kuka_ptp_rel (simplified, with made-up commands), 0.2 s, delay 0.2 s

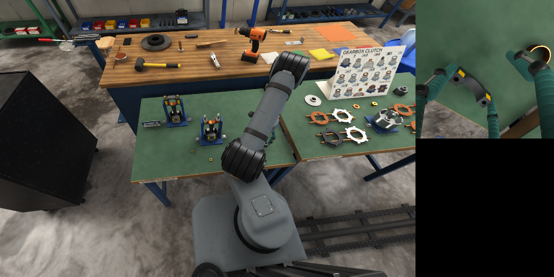R joints -12 50 54 111 -3 14 53, 500 -194 44, 5 -3 -100, 99 -10 5, 101. Torso joints 836. Camera 10 160 857, 55 -7 -83, -12 -99 0

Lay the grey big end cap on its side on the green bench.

PTP_REL {A1 -1.79, A2 3.69, A3 0.57, A4 7.44, A5 -5.48, A6 -20.38, A7 6.88}
GRIP(96.5)
